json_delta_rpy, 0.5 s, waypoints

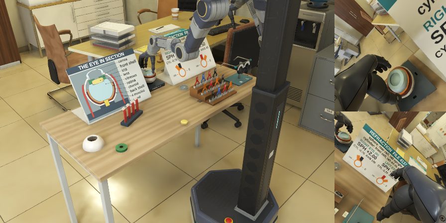R 349 -349 348, 0 0 -100, 100 0 0, 96, tips 15 -12 123, 21 106 124, 4 106 125, -13 107 122, -28 104 102. L 647 12 119, 3 4 -100, -96 26 -1, 76, tips 15 -1 124, 21 -92 125, 4 -93 126, -12 -93 122, -27 -91 108. Base. Camera -599 1264 891, 56 -64 -52, -76 -65 -2

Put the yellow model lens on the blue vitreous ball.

{"right": {"position": {"x": -0.7, "y": 0.4, "z": 0.3}, "rotation": {"roll": -0.1, "pitch": -0.1, "yaw": 0.0}}, "left": {"position": {"x": -154.0, "y": 70.4, "z": -5.6}, "rotation": {"roll": -1.0, "pitch": 0.4, "yaw": 4.9}, "thumb": {"thumb_x": 0.0, "thumb_y": -0.3, "thumb_z": 0.0}, "index": {"index_x": 0.0, "index_y": -0.5, "index_z": 0.0}, "middle": {"middle_x": 0.0, "middle_y": -0.2, "middle_z": 0.0}, "ring": {"ring_x": 0.0, "ring_y": 0.6, "ring_z": 0.0}, "little": {"little_x": -0.5, "little_y": -1.9, "little_z": -0.6}}, "base": {"forward": -0.2, "left": 0.2, "turn_left": 0.0}}
